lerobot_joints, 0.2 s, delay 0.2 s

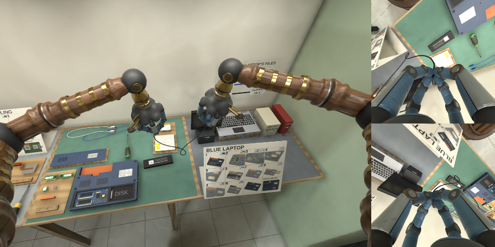R joints 43 84 -90 111 81 -81 -23, 671 -105 374, 14 15 -98, -3 99 15, 3, tips 0 -10 176, 12 -1 177, 2 12 177, -13 -2 179. L joints 47 74 -86 115 73 -92 -2, 643 144 344, 11 -10 -99, -37 92 -14, 8, tips 0 14 177, 12 0 177, 1 -14 178, -13 1 178. Torso joints 527. Base. Camera 119 0 951, 68 0 -73, 0 -100 0
{"right_j1.pos": 43.2, "right_j2.pos": 84.4, "right_j3.pos": -89.8, "right_j4.pos": 111.3, "right_j5.pos": 80.5, "right_j6.pos": -81.1, "right_j7.pos": -22.8, "right_grip.pos": 1, "right_thumb_x.pos": 0.0, "right_thumb_y.pos": -10.1, "right_thumb_z.pos": 176.3, "right_index_x.pos": 11.9, "right_index_y.pos": -1.2, "right_index_z.pos": 177.1, "right_middle_x.pos": 2.5, "right_middle_y.pos": 12.2, "right_middle_z.pos": 177.1, "right_ring_x.pos": -13.2, "right_ring_y.pos": -2.2, "right_ring_z.pos": 178.6, "left_j1.pos": 47.2, "left_j2.pos": 73.7, "left_j3.pos": -85.9, "left_j4.pos": 114.9, "left_j5.pos": 73.3, "left_j6.pos": -92.4, "left_j7.pos": -2.1, "left_grip.pos": 4, "left_thumb_x.pos": 0.0, "left_thumb_y.pos": 13.5, "left_thumb_z.pos": 177.3, "left_index_x.pos": 11.8, "left_index_y.pos": -0.1, "left_index_z.pos": 177.0, "left_middle_x.pos": 1.0, "left_middle_y.pos": -14.4, "left_middle_z.pos": 178.0, "left_ring_x.pos": -13.3, "left_ring_y.pos": 1.4, "left_ring_z.pos": 178.1, "t1.pos": 526.9, "forward.pos": 0.0, "left.pos": 0.0, "turn_left.pos": 0.0}

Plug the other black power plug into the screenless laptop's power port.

{"right_j1.pos": 45.5, "right_j2.pos": 86.8, "right_j3.pos": -88.3, "right_j4.pos": 113.1, "right_j5.pos": 83.8, "right_j6.pos": -83.5, "right_j7.pos": -22.6, "right_grip.pos": 0, "right_thumb_x.pos": 0.0, "right_thumb_y.pos": -6.6, "right_thumb_z.pos": 174.5, "right_index_x.pos": 4.4, "right_index_y.pos": -0.3, "right_index_z.pos": 172.8, "right_middle_x.pos": 0.3, "right_middle_y.pos": 4.8, "right_middle_z.pos": 173.2, "right_ring_x.pos": -3.7, "right_ring_y.pos": 0.2, "right_ring_z.pos": 172.9, "left_j1.pos": 45.8, "left_j2.pos": 78.4, "left_j3.pos": -82.1, "left_j4.pos": 113.7, "left_j5.pos": 78.3, "left_j6.pos": -92.3, "left_j7.pos": -24.2, "left_grip.pos": 0, "left_thumb_x.pos": 0.0, "left_thumb_y.pos": 9.7, "left_thumb_z.pos": 175.3, "left_index_x.pos": 6.8, "left_index_y.pos": 0.0, "left_index_z.pos": 174.0, "left_middle_x.pos": 0.0, "left_middle_y.pos": -7.4, "left_middle_z.pos": 174.0, "left_ring_x.pos": -6.3, "left_ring_y.pos": 0.4, "left_ring_z.pos": 174.1, "t1.pos": 527.5, "forward.pos": 0.0, "left.pos": 0.0, "turn_left.pos": 0.0}
